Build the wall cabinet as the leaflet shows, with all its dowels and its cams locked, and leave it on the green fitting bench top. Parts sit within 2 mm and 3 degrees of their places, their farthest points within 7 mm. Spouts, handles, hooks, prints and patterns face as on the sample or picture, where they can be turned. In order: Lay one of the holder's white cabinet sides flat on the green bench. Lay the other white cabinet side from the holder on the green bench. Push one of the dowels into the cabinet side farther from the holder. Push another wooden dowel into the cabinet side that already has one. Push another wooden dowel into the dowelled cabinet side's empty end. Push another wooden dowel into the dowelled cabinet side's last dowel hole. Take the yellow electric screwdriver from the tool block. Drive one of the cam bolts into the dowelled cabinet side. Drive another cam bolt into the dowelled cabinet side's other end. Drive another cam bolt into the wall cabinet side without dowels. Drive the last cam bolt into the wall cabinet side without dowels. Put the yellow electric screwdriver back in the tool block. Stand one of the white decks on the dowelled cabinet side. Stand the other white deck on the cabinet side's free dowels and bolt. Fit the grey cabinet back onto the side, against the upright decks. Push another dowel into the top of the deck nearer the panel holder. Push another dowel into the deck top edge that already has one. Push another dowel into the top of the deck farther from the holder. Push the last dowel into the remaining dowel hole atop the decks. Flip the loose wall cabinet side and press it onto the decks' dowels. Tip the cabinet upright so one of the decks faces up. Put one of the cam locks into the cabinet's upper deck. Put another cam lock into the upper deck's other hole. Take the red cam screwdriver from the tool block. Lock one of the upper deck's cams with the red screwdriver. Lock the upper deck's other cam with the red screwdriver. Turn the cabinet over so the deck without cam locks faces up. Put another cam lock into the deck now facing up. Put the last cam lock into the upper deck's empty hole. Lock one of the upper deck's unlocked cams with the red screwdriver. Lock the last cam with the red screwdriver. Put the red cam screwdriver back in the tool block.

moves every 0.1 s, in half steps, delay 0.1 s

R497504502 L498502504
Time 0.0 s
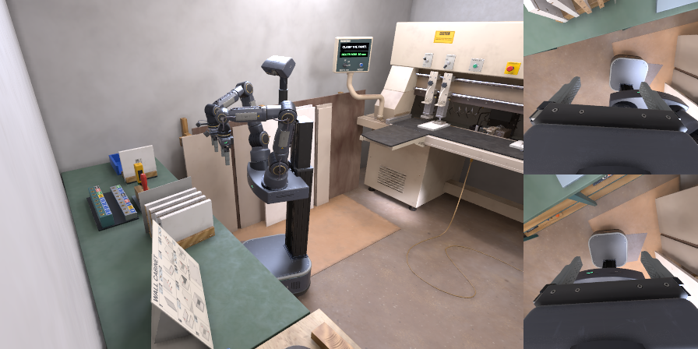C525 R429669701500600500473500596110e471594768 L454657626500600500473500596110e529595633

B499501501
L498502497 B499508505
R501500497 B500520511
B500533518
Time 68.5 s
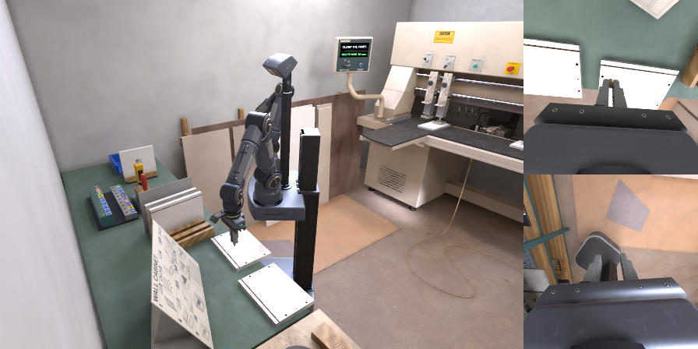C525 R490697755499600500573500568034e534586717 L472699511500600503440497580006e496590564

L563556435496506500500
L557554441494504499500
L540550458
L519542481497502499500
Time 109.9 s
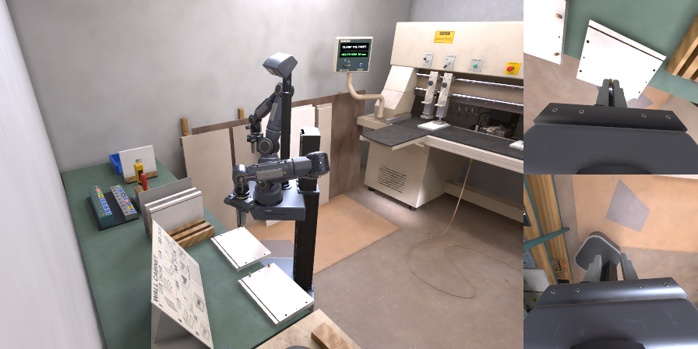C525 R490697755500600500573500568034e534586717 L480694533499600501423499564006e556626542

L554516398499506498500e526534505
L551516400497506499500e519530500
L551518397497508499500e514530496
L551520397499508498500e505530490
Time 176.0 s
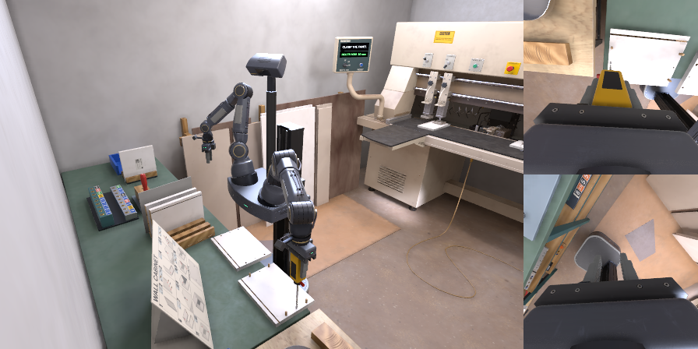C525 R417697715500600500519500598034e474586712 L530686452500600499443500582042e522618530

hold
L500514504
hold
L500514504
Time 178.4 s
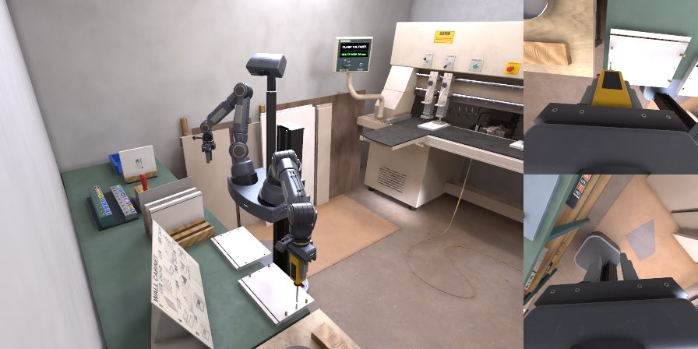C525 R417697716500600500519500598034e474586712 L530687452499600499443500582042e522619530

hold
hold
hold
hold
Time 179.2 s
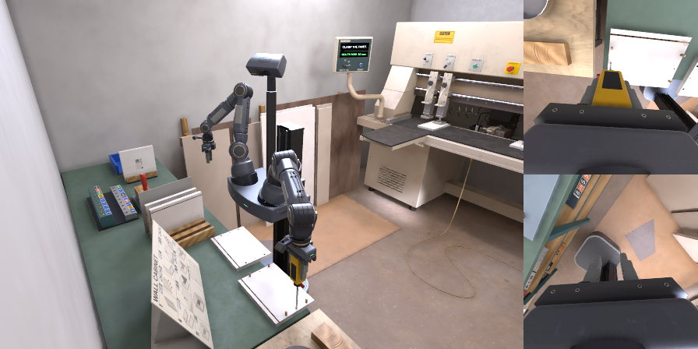C525 R417697716500600500519500598034e474586712 L530687452499600499442500582042e522619530

hold
hold
hold
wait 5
L500502504
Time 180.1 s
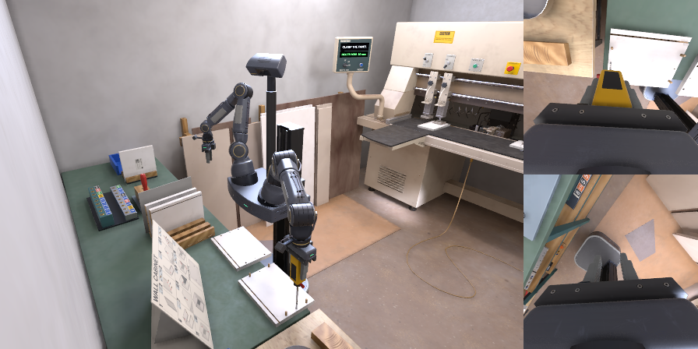C525 R417697716500600500519500598034e474586712 L530688452499600499442500582042e522619530

L499486506
L492478514502500499500
L482474528500496500500
L462474549499490498500
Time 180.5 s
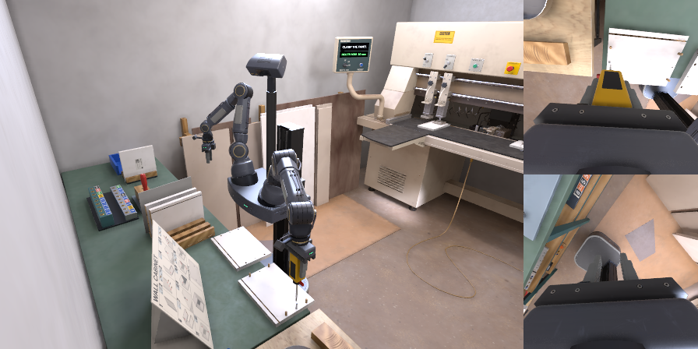C525 R417696715500600500519500598034e474586712 L529685453500600500443500582042e522618531

L446476569499484498500
L437476580500480500500
L433476585501478502500
L431476586500478500500
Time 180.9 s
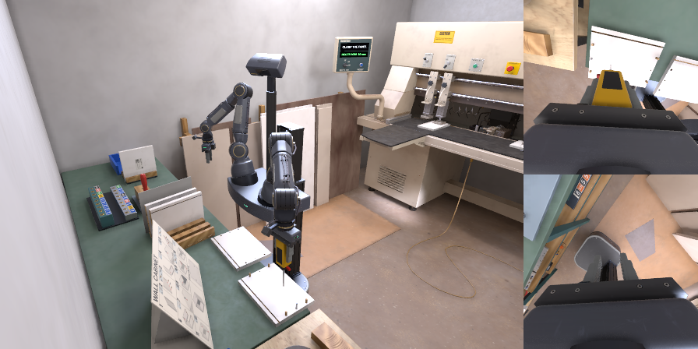C525 R417697715500600500519500598034e474586712 L517681467500600500433501574042e519604543

L429476587500478500500
L434476584500480500500
L438478579503480501500
L449482562503484501500
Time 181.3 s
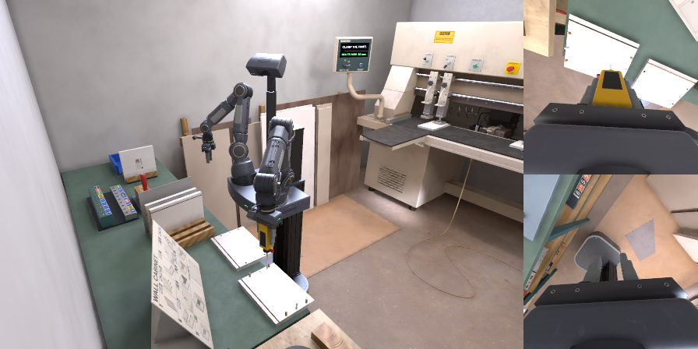C525 R417697715500600500519500598034e474586712 L502676485501600499422501563042e520593557

L465488543500490500500
L483492522
L495496508500498500500
L499498503
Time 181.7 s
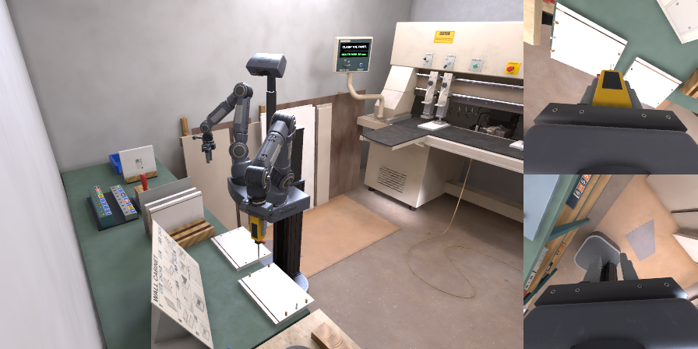C525 R417697715500600500519500598034e474586712 L496674493501600500418501557042e522590563

hold
B500499499
B502493495
B504482487
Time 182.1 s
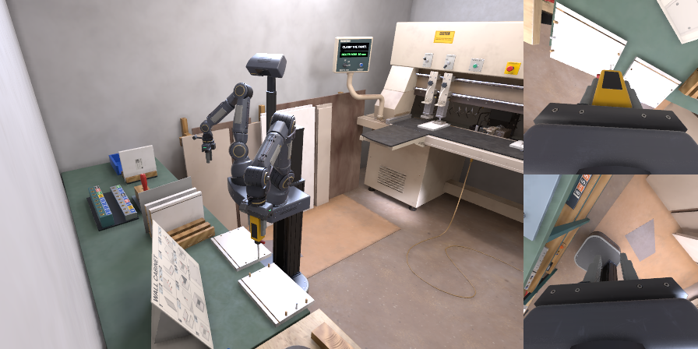C525 R417696716500600500519500598034e474586712 L496674493501600500418500557042e522590563

B506469477
B508456469
B510448463
B511443459
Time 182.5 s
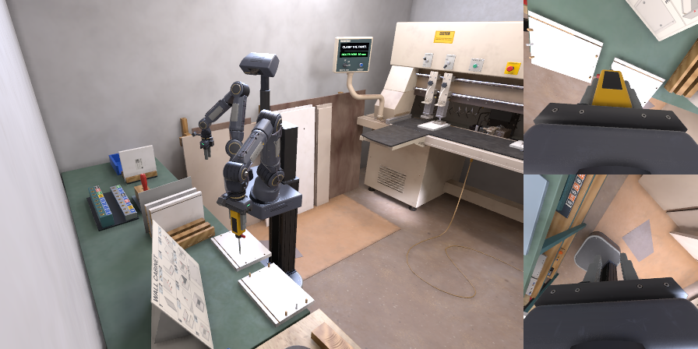C525 R411697733500600500526500597034e469586722 L473674505501600500423501563042e507590571

B512438454
B511439455
B511440456
L502496503 B510447461
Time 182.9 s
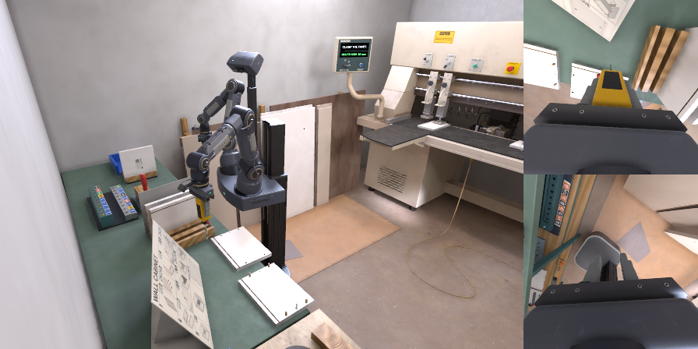C525 R404697765500600500539500592034e461586746 L435674531501600500432501573042e479590591

B508455467
B507465474
B505478485
hold
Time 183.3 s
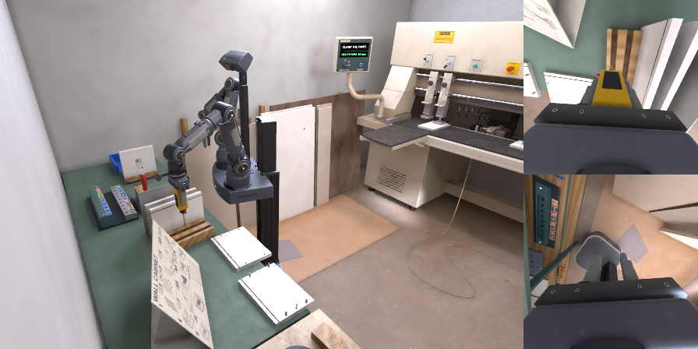C525 R402696785500600500548500588034e458586764 L410675549501600500439501579042e458590607

L512490516499500503500
L509488518
hold
hold
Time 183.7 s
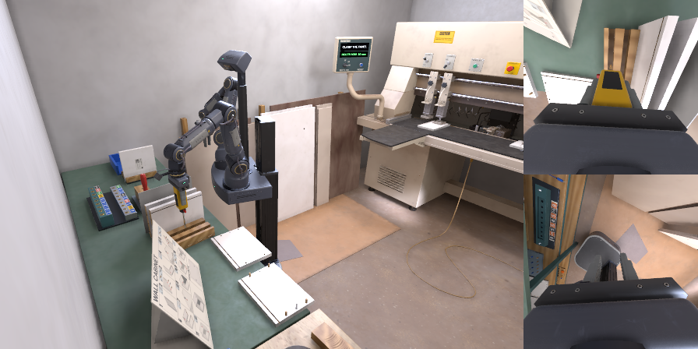C525 R403696787500600500548500588034e457586766 L411674550500600500439500579042e460589612

hold
hold
hold
hold
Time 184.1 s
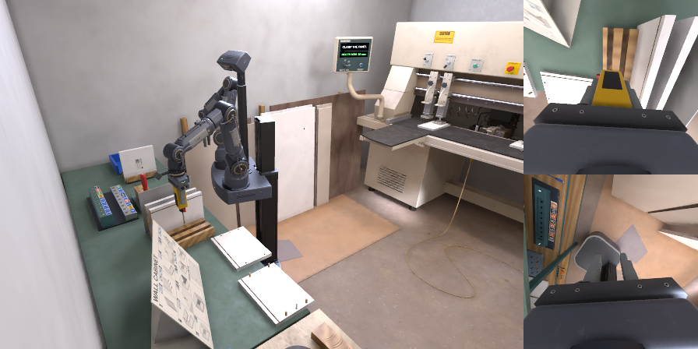C525 R402696788500600500547500588034e457586767 L411674551500600500439500579042e461589612

R503504505 L515494521500498500500
R501504506 L528488541500496500500
L545480564500492500500
L558476582500490500500
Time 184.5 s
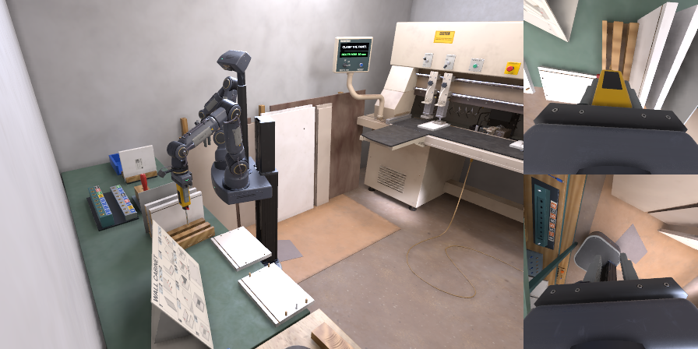C525 R403696788500600500547500588034e457586766 L415673556500600500438500578042e465587614

L563474590500488500500
L559474595500488500500
L551476600502486499500
L541478607502486499500
